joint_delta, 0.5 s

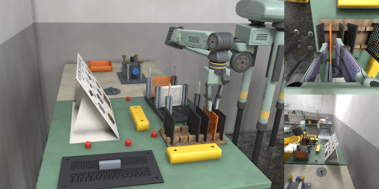R joints -4 108 -79 106 -70 95 12, 461 398 147, 0 -1 -100, 98 18 0, 20. Torso joints 596. Base. Camera 773 1360 549, -4 -93 -35, -100 3 2

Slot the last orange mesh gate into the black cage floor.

R502487490513485489507500 B500500500
